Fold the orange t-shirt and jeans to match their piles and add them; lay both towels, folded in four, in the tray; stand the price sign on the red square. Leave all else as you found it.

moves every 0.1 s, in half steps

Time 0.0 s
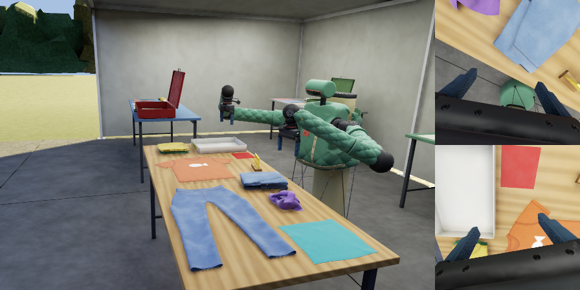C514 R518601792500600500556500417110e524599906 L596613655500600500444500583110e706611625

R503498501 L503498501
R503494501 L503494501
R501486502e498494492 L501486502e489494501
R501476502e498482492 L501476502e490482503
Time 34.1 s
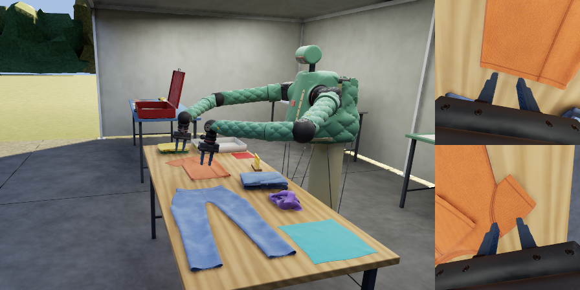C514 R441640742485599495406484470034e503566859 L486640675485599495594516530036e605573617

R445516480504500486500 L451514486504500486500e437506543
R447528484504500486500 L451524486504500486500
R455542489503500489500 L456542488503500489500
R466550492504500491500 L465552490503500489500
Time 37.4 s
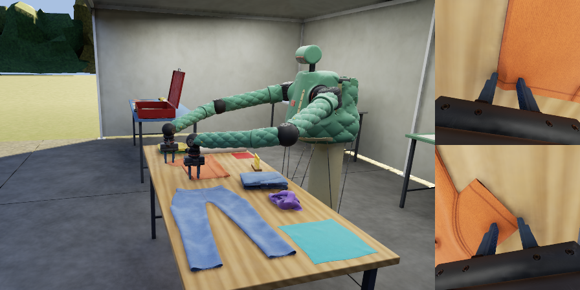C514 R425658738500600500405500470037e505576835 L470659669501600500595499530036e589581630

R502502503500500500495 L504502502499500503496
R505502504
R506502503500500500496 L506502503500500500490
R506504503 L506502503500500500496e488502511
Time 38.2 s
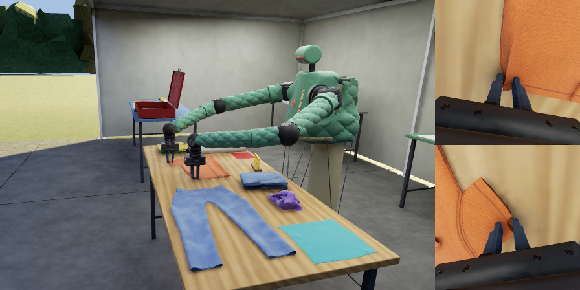C514 R426658739500600500405500470020e505576837 L472659670500600500595499530019e590580629

R506502503500500500497 L506502503500500500497
R509502504 L506502503
R507504505500500500495 L506502503500500500494
R507502505 L507502505
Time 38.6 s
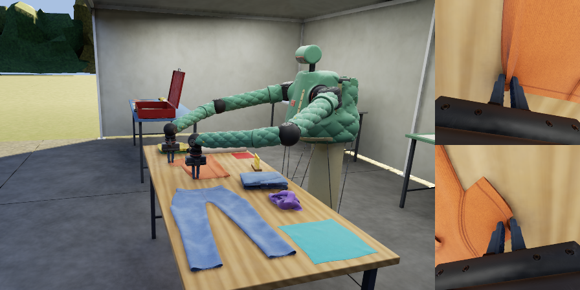C514 R427658739499600500405499470012e505575838 L473658670501600500595499530012e591580629

R507502505500500500494 L506502503500500500494
R509504504499500498494 L509502504500500500494
R510504506 L509502504
L509502504
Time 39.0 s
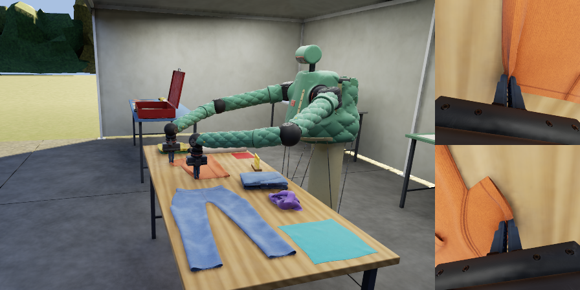C514 R428658739500600499405500470005e504576839 L474658671500600500595500530004e592580628

hold
hold
hold
R506490503501500502500 L503498501499500503500
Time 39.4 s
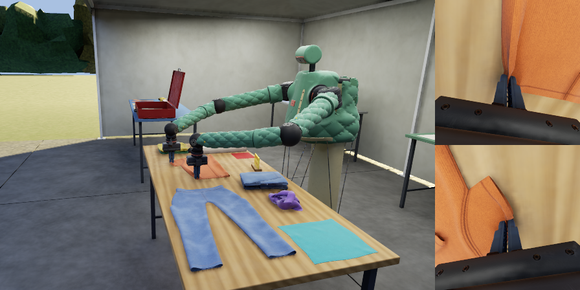C514 R429658739500600499405500470005e504576839 L474658671500600500595500530004e592580628

R509478504500500504500 L504494502498500504500
R512460505498500505500 L504488502497500506500
R516448507498500508500 L505484504498500508500
R519444510496500509500 L506480503498500508500
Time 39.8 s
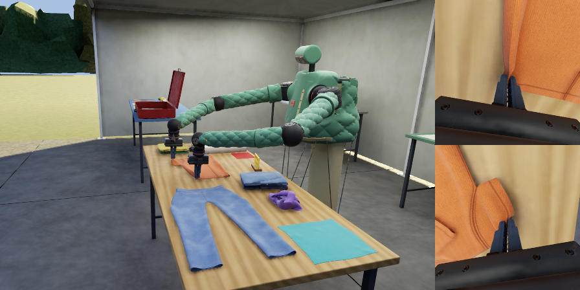C514 R431650740494600498405494470004e503571845 L475657671495600499595505530004e594579626

R523450508496500509500 L506480503496500509500
R524456510498500508500 L505484502497500511500
R526460509498500508500 L505486504499500510500
R528468509496500509500 L505488504497500511500
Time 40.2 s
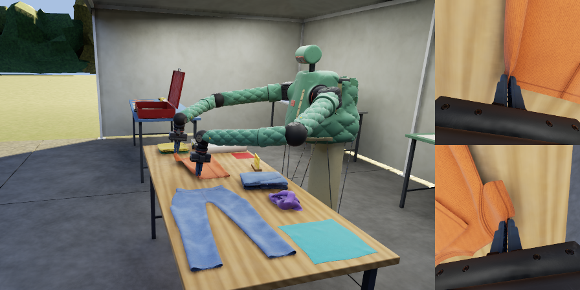C514 R437641742487599496406487470004e503567854 L475654671487599497595513530004e598578623

R532470512495500512500 L507488505495500512500
R537472513495500512500 L511488503495500512500
R540472514495500512500 L509486504496500514500
R546474516496500514500 L510488506496500514500
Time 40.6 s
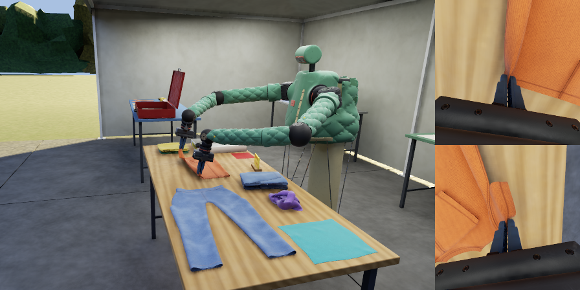C514 R444636744479597493407478470004e503564865 L477652672479598494593522529004e602578620

R547478517496500514500 L512490505495500512500
R548484516495500512500 L512492505495500512500
R548488516495500512500e504500523 L512494505496500514500
R547494517496500514500e504500523 L512496505497500515500e509504495
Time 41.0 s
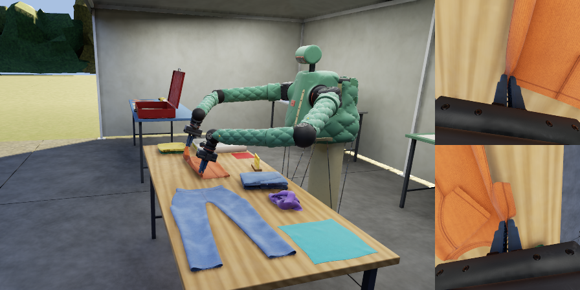C514 R455632748468594489410466471004e505562874 L480651672468594490590533529004e607578618

R547498515496500514500 L512496505494500515500
R548504516496500514500 L510498506494500515500
R549510518494500515500 L513502507495500516500
R547516517494500515500 L512500505495500516500
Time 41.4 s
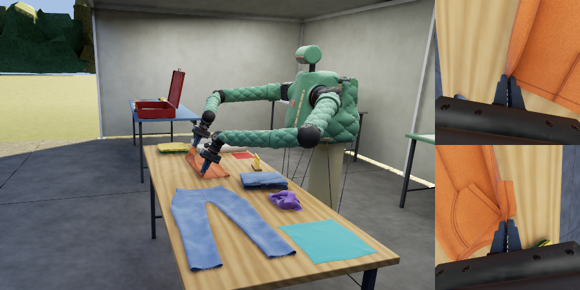C514 R465634751457589486415455473004e506563881 L482651673457590487585545527004e611579615

R546518516494500515500 L512500505494500515500
R543518515495500516500 L512502505494500515500
R538520515497500515500 L511502503495500516500
R536526512496500514500 L509502504496500514500
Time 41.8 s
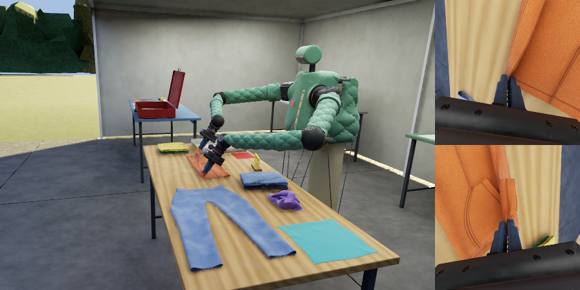C514 R474639754447583483421445474004e508567886 L484652674447583484580555525004e616581613

R531528510495500512500 L507502505495500512500
R528532509495500512500e505526502 L508504507496500514500
R526538510497500511500 L510504506496500514500
R522538511497500511500 L508504502497500511500
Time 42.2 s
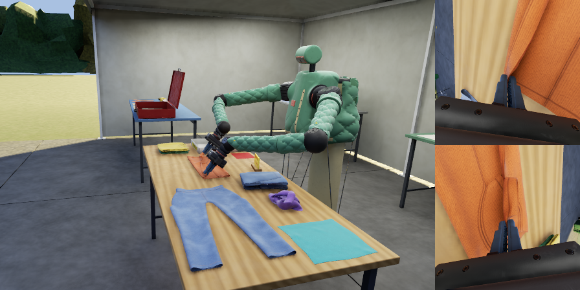C514 R480647756440578481426437476004e510573888 L486653674440578481574563524004e619584613

R518534508497500511500 L506504503498500508500
R513526507498500508500 L505502504498500508500
R509520504498500505500 L504500502
L503500501499500503500
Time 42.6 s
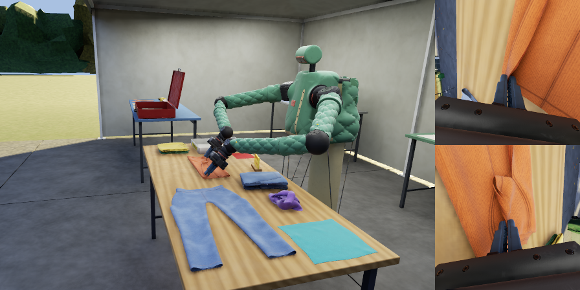C514 R483653756436574480429433477004e512578889 L486654674437575480571566523004e621586612

hold
hold
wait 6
R504498502500500500504 L502496503500500500505
R504496502500500500510 L504494502500500500510
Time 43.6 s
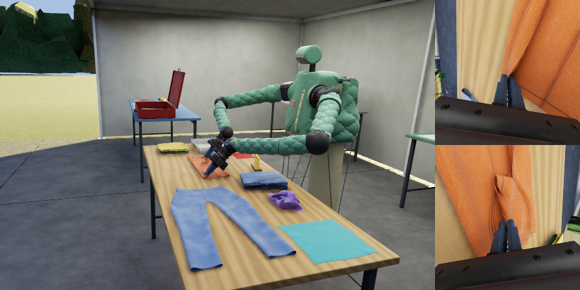C514 R483653756436574480429433477004e512578889 L487655675436575480571567523007e621586612

hold
R501494502500500500509 L504494502498500501507
R504494502 L502494503
hold
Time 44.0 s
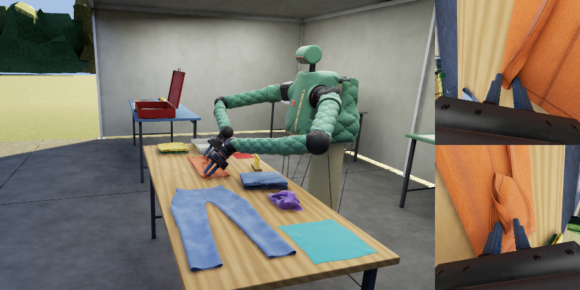C514 R483652756436574480429433477022e512578889 L487654675436574480571567523021e622586612

hold
hold
R509498504 L512496505
R520496507 L521496509
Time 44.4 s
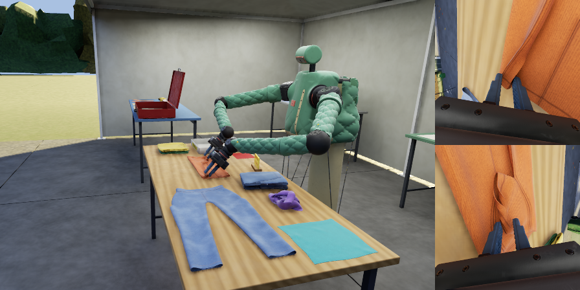C514 R484652757436574480429433477022e512578889 L488654675436574480571567523021e622586612

R529496511 L529494511
R535496513 L534494511
R537494513e502502503 L536494512e507496496
R534492511e501502502 L534492511
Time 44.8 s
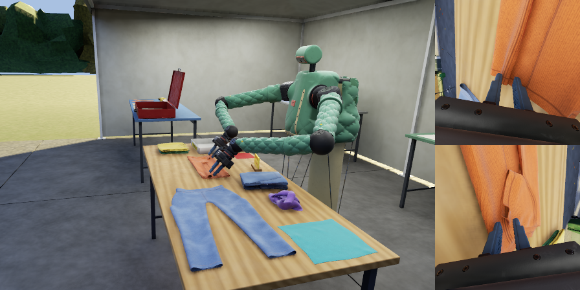C514 R492651759436574480429433477022e513579891 L495653677436574480571567522021e626585610

R531490510e500500500 L529486511
R529486511 L529484511
R526474509 L526474510
R521466509 L523468508
